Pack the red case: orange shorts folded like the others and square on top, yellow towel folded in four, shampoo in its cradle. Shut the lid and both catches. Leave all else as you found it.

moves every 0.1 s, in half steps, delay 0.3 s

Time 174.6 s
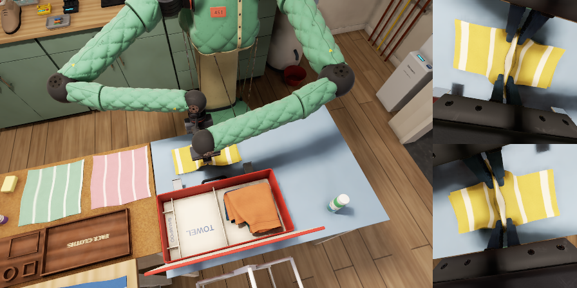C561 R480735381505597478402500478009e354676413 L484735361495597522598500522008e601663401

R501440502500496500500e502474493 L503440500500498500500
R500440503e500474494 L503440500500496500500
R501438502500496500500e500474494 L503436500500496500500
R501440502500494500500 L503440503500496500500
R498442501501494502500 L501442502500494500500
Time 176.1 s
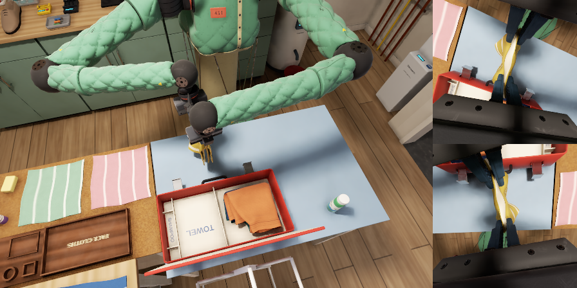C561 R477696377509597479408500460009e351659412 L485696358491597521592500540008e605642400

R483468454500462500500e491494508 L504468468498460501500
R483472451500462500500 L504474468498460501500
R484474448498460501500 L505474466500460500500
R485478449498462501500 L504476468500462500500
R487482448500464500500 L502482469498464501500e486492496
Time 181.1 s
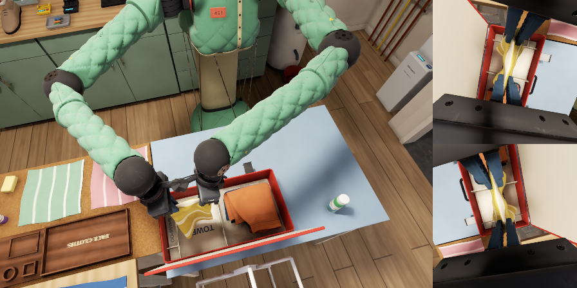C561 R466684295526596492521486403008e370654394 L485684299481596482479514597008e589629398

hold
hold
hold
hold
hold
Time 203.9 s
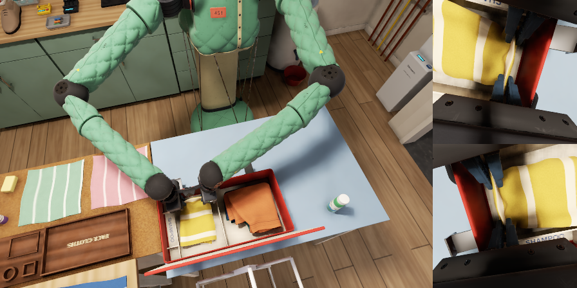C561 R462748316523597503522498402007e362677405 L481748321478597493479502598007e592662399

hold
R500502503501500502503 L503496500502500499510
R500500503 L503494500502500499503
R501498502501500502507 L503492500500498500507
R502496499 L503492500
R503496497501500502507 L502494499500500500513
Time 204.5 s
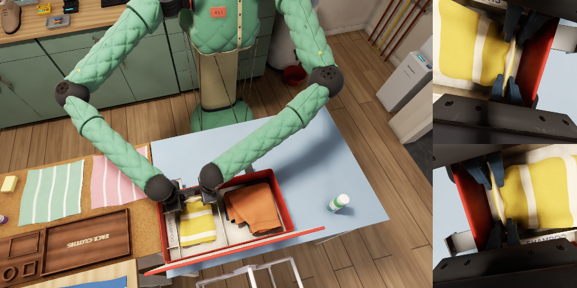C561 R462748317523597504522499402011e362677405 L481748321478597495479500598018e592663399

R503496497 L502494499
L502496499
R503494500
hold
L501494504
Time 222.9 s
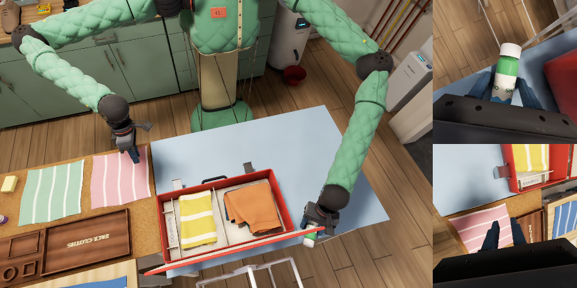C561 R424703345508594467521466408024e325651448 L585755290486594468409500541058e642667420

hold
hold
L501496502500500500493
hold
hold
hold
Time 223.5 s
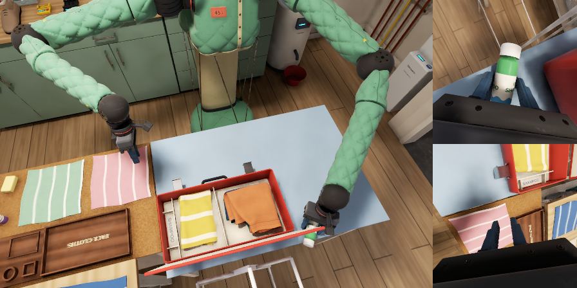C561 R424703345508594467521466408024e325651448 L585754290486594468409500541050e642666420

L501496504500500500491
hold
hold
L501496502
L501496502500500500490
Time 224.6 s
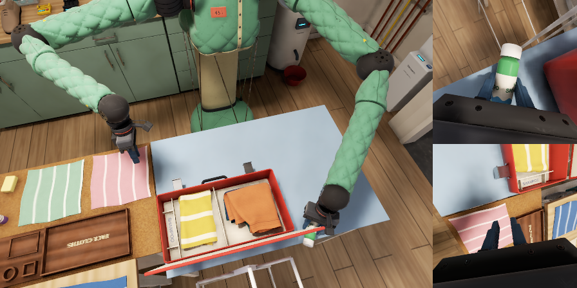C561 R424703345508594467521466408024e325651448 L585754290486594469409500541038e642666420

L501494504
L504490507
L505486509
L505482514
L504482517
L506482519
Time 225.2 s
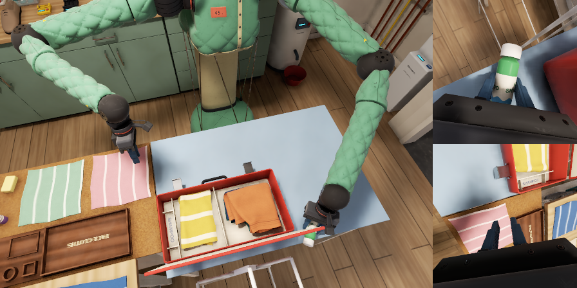C561 R424703345508594467521466408024e325651448 L586754290487594469409500541038e642666420

L503482521501498502500
L501484528501494502500
L499486535500490500500
L498486544500484500500e515488511
L495484549498480501500e515486508
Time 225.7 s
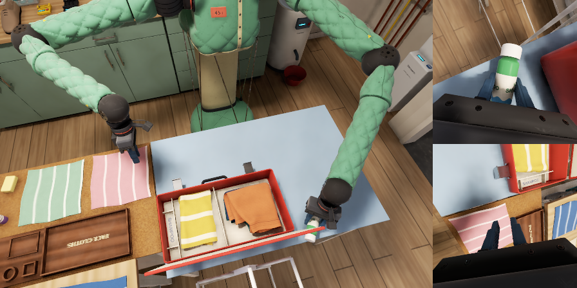C561 R424702345508594467521466408024e325651448 L586750294486594469408500540038e647664422

L496484554500476500500
L498488555500474500500
L497488551500474500500
L497492548500476500500
L496492541501482502500e503498503
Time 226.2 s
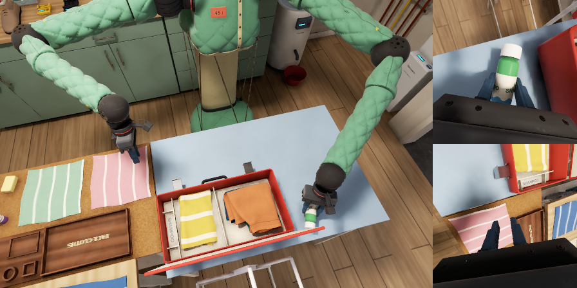C561 R424703345508594467521466408024e325651448 L585747306492594466403500524038e655659428

L498494528501488502500e497498497
L499494514500494500500
hold
hold
hold
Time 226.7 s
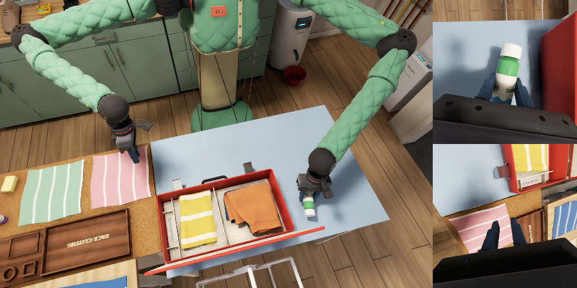C561 R424702345508594467521466408024e325650448 L584745316498594466400500505038e659656432

L498480507500498500500
L495462510
L491450508500498503500
L487446509498496504500
L485448510500496503500e493482492
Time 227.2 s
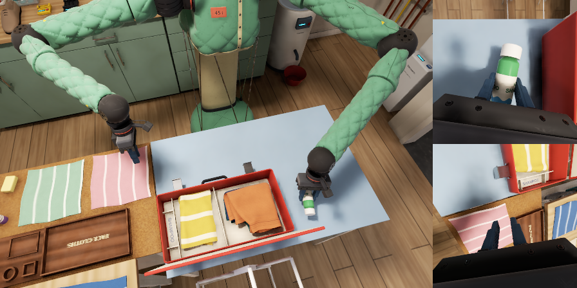C561 R424703345508594467521466408024e326651448 L584744317499594466400500504038e660655432

L481452509500496503500e489484488
Re507504486 L471458504500496506500e483490483
L460468500500494506500
L446466496500494506500
L432476495500494503500
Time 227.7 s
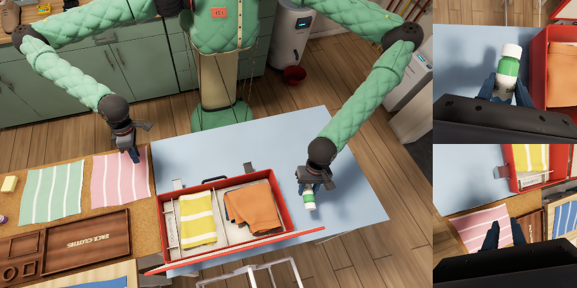C561 R424702345508594467521466408024e325652448 L580731319497594465400497501038e661649433

L426478491498494504500e446502454
L423484488500494506500e446504457
L422490486500494506500e441510453
Re507506486 L420494485498496504500e436512455
L415496484498496504500e428516451
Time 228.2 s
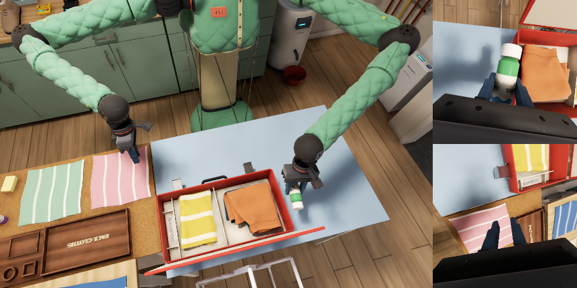C561 R424703345508594467521466408024e326651448 L564724317495594465400493495038e653648426

L409492484498494504500e423514451
L405502485498494504500e417518450
L401498481498496507500e411516450
L397494479500496506500
L398496480498494504500
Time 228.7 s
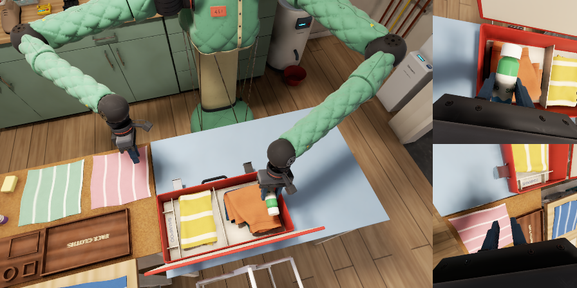C561 R424702345508594467521466408024e326650448 L541724312493593464401489490038e638649415

L396498482498494504500e402520461
L398496480498496504500e399514463
L401494481498496504500e397518468
L402496482498496504500e394520470
L409496481498496504500e395520474
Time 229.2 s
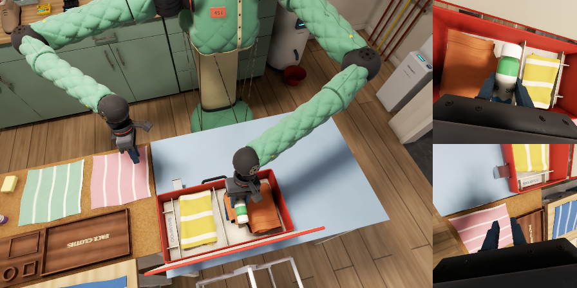C561 R424703345508594467521466408024e326651448 L512724306491593464402485485038e616651404

L415500484498496504500e399522479
L419500486e400520483
L420502485497498503500e397520486
L420506485498496504500e397524492
L427510487e397528494
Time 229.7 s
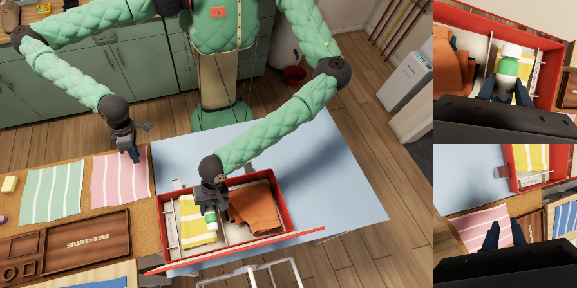C561 R424703345508594467521466408024e326651448 L486725300489592463404481481038e592654398

L437510489498498501500e406524499
L448512492
L459516493
L469518495
L473520497
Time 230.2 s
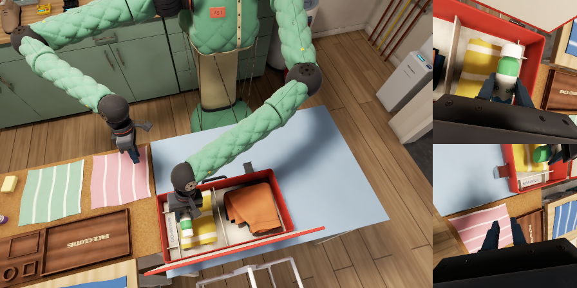C561 R424703345508594467521466408024e326651447 L465728295488592463404480479038e570657396

L477522498
L484520500
L491516502
L497506503
hold
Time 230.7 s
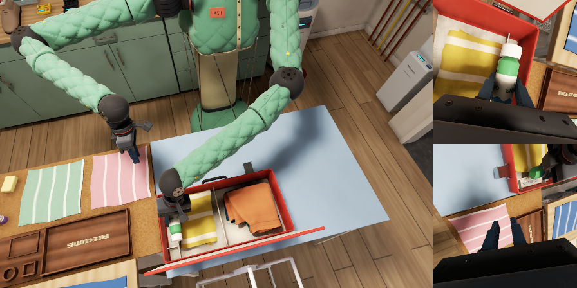C561 R424702345508594467521466408024e326651447 L456734293489592462404479479038e558662396

L503494503
hold
L500498503
L498508501
L496518501
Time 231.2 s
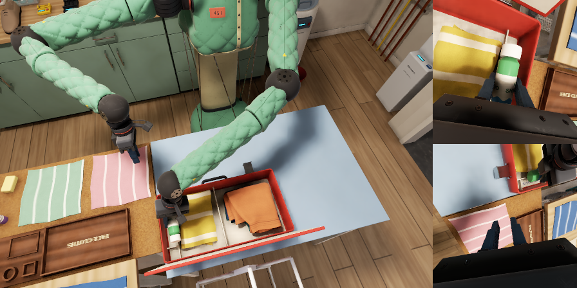C561 R424702345508594467521466408024e326651447 L454737293488592462404479479038e556664397

L494524500
L493524501e450526509
L494520502e455520510
L498512501
L501510502
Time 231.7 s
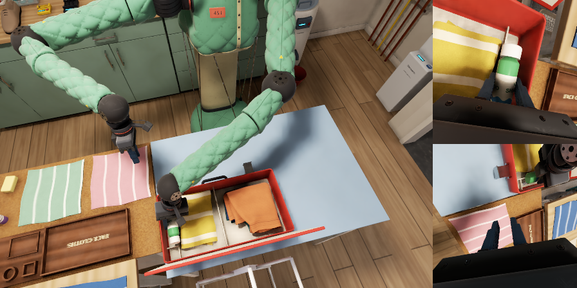C561 R424703345508594467521466408024e326651447 L453742292489592462404479479038e553667397

L503508503
L501506504
L500502503
hold
hold
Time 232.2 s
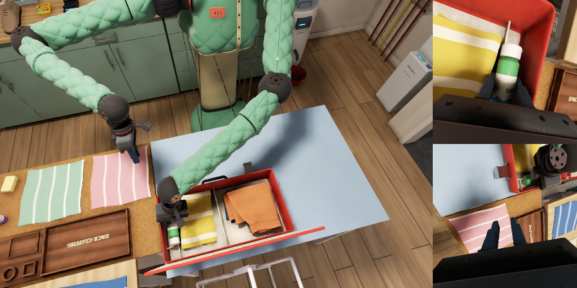C561 R424702345508594467521466408024e326651447 L452747292488592462404479479038e550669398

hold
L501496504500500500510
L504496505
L504496505500500500503
hold
L505498503500500500506
hold
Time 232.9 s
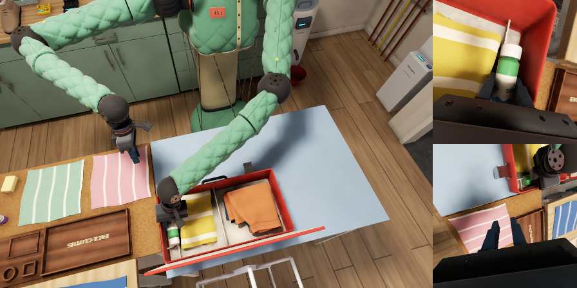C561 R424703345508594467521466408024e326651447 L452747292488592462404479479038e550669398

hold
hold
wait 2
L504496505
L504492505
L505488503
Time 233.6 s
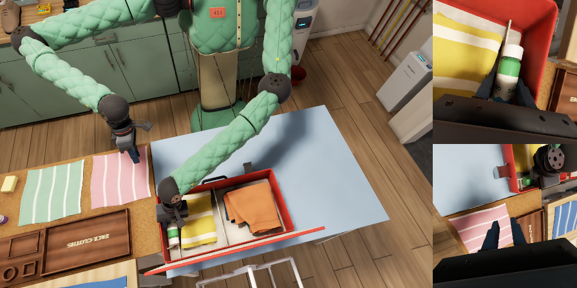C561 R424703345508594467521466408024e326651447 L452747292488592462404479479044e550670398

L505484503
L504482505500500500503
L504482505
L504484505
L504486505
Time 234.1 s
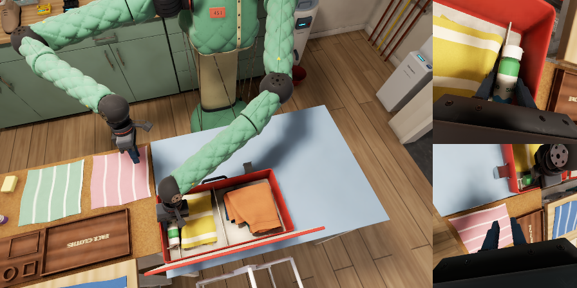C561 R424703345508594467521466408024e326651447 L453746292489592462404479479044e551669398

L503486503
L503486503
L503486503
L504486505500500500503
L504484505
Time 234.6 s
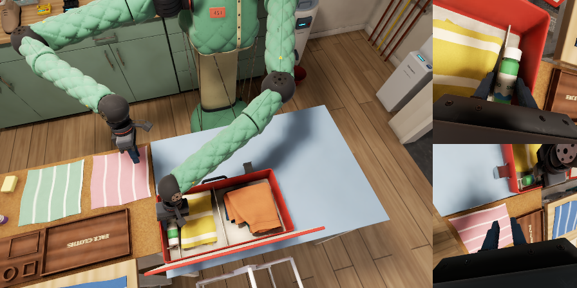C561 R424703345508594467521466408024e326651447 L453743292489592462404479479047e553667398

L505484503
L505480506
L508474509e487492501
L509466511
L513460512
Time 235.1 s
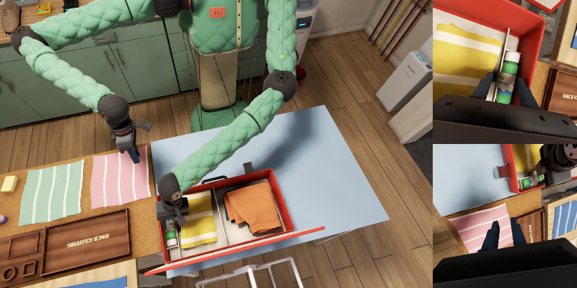C561 R424702345508594467521466408024e326651447 L454740293489592462404480479050e554666397

L512460516500500500503
L510464515
L508474509
L505486506
L501494504
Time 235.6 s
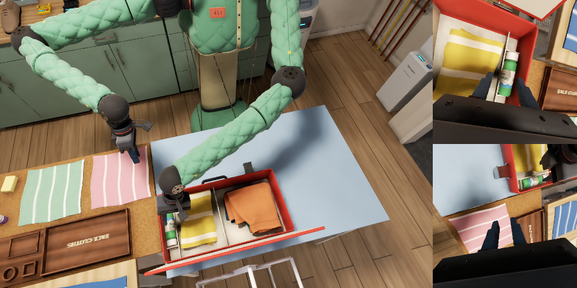C561 R424702345508594467521466408024e326651447 L456731295489592462404480479053e560660396

hold
hold
hold
hold
R503488503 L512484511499502498497
R501480502497500500503 L523474520497504497495
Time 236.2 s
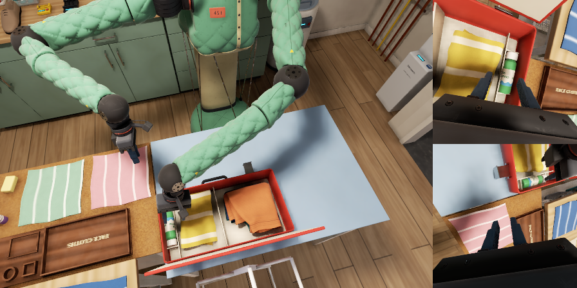C561 R424703345508594467521466408024e326651447 L457729296489592462404480479053e562659396

R503472500 L533466529498506494500e526480499
R504466499 L539464535499508493500e531476499
R504462499497500500500 L545462540499510490500e538476501
R505462496 L548468543498512489497e537482500
R505458496496500498500 L548470543497512487500e540480503
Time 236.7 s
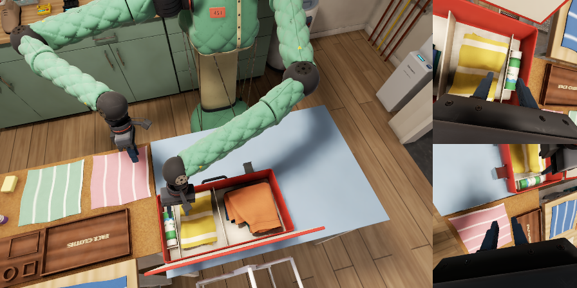C561 R424698344508594466521465409027e326650448 L462724300490592461403483483048e569655395

R506456495496500498500 L548480546498514486496e534482502
R506452495497500500503 L549486547498514486500e535478504
R506454495497500500500 L551494549497516484497
R506458495494500500500 L552498550496518483500
R508460493 L555500553496520480496
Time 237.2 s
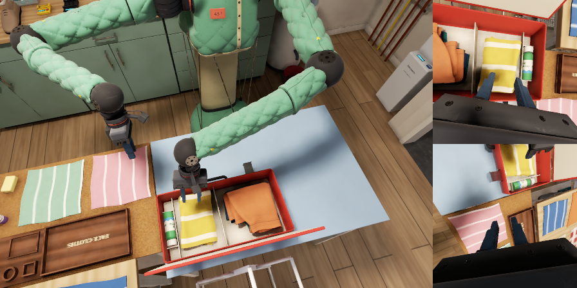C561 R425688343509592463520462410027e326650447 L475717311496591459400494495041e584646396

R511460491497500500500 L554498556496522477500
R514460488496500498504 L558498558495524476497e532468509
R518458484496500498500 L558498561495526476500
R523454480497500500500 L557500559493526474496
R530454477496500501500 L558500558495526473500
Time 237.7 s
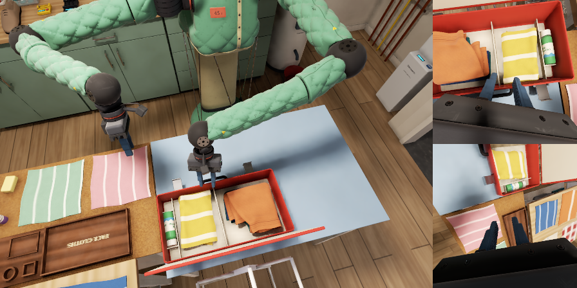C561 R427677340509591460520459411034e328648444 L489718325505589455402512514031e598638399

R537454473494500500505 L556500558495526473497e522470510
R539456469 L553500555493526474500e516466510
R540456467496500498500 L548500551495526476496e516472510
R545458466494500500500 L545500548495524476500e516476510
R545462466494500500504 L541500544494522478497e509478508
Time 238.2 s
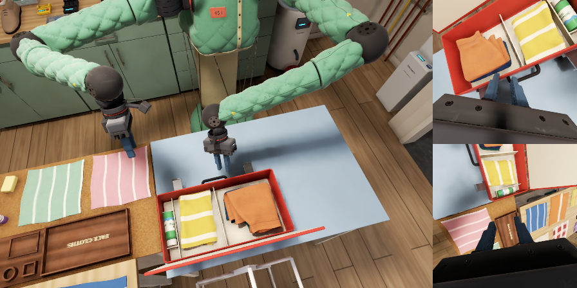C561 R434666333510590457520456413039e333648434 L504718341513584447414536535024e610628403

R548466464494500500500 L537506539494522478500e505480506
R548472464496500498500 L537510537494520478497e504484505
R549478465496500498500 L534516536494520478500
R548482466494500500503 L533522535494522478500
R550488467e543500452 L533528535494522478500
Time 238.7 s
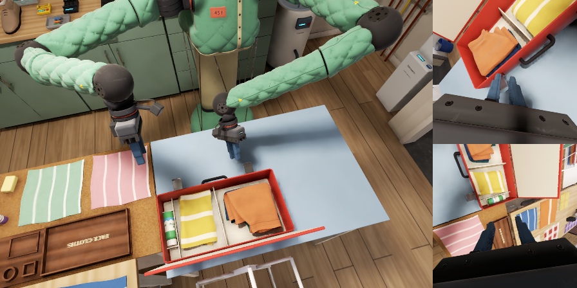C561 R446657323511588453520452414043e342647420 L515720352518577438434556550014e615618407

R553490467497500500500 L532532533496520480495e492502497
R559490464496500498500e553504448 L529536533496520480500e492502494
R563490463494500500500 L528536532496520480500e489510491
R566498463494500500500 L526542530494520481500e505540493
R568492459496502498504 L524536527496518483500e521558497
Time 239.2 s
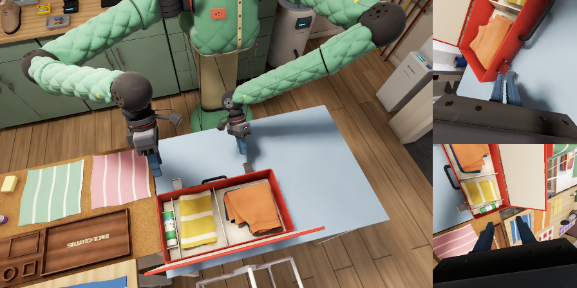C561 R460654312512586451519449416046e353646408 L524728361519570431457569558008e616616408

R568494462496500498500 L523536523495514486500e526568499
R569492461494500500505 L517532520495514486492e527566500
R564494460 L512526516496512490500e524560503
R561494460497500500500 L509520513498508491500e518546503
R556494461 L505510509
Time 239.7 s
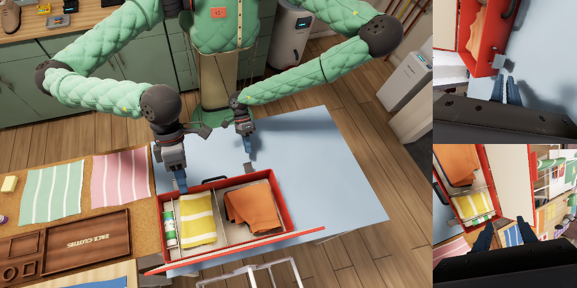C561 R478653301512584448519446418051e368646395 L530739367518563425479577560008e619625407

R551496461496500498500 L501502504499502498500
R547498459
R544504456497500500500
R544510453
R544516453497500500500
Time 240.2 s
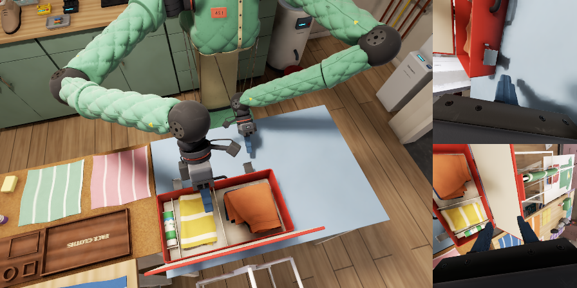C561 R493653289513583446518444419051e384645385 L531743369517561423487579560000e623634408

R541518456
R534518460
R526516466497500500500
R520514474
R511506488
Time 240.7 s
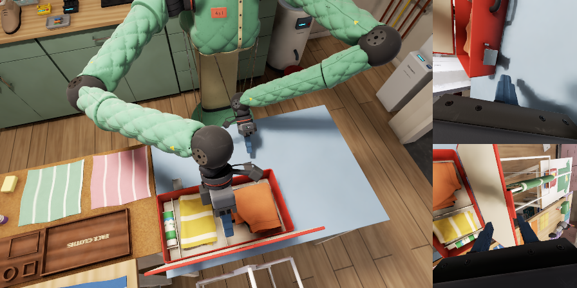C561 R504658275513583445518444419051e398647379 L532743369517561423487579560000e623634408

hold
hold
hold
hold
hold
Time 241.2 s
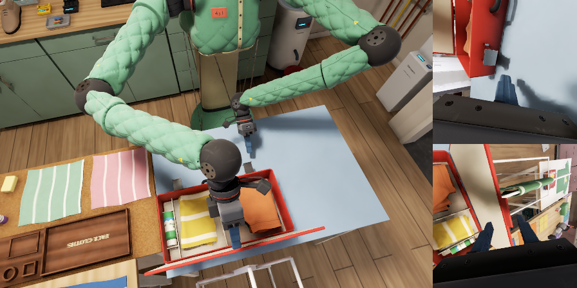C561 R507661270513582444518443420051e403648377 L531743369517561423487579560000e623633408

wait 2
R503506497500500500497
R505518490500500500494
R507526483e529514491
R507528481500500500497e527514492
R507526483e529514491
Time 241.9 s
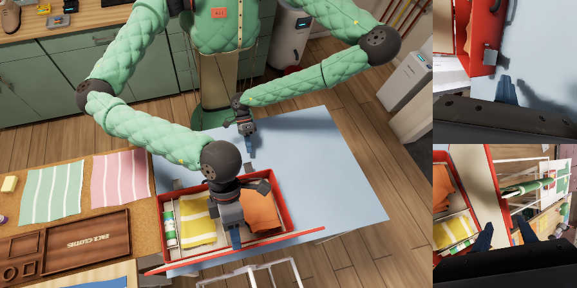C561 R507662270513582444518443420048e404649376 L532742369517561423487579560000e623633408

R505522488500500500496e529516491
R505512490e526512493
R505508496498500501496
R504504499
R503504500
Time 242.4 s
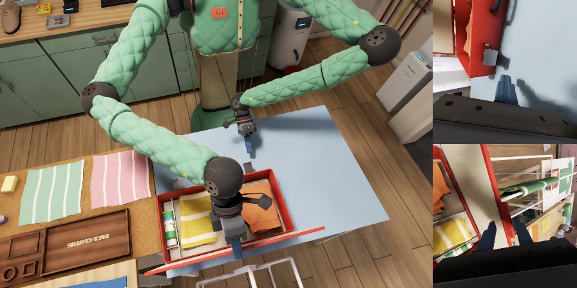C561 R508670264513582445518443420038e407651376 L532743369517561423487579560000e623633408

hold
hold
R503496503500500500496
hold
R501496504
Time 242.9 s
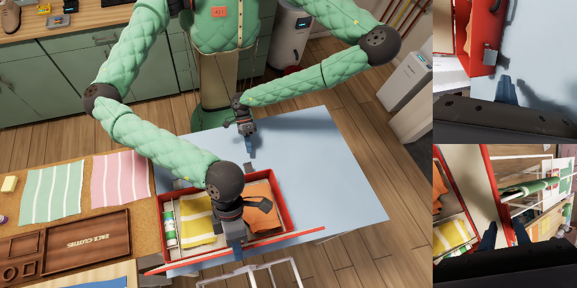C561 R509672263513582444518443420034e408652375 L532743369517561423487579560000e623633407

R498494513499500498500
R496492522497500500497
R493492535497500500500
R494492545496500498497
R491494553493500498500
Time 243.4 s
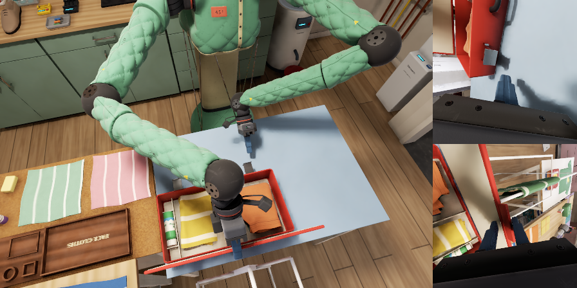C561 R509671264513582444518442420027e407652376 L532743369517561423487579560000e623633407

R489496560493500498497
R487500562493500498500e465512515
R487506567493500498500e462516517
R485512574492500499500e457520521
R486518578490500498496e457524524
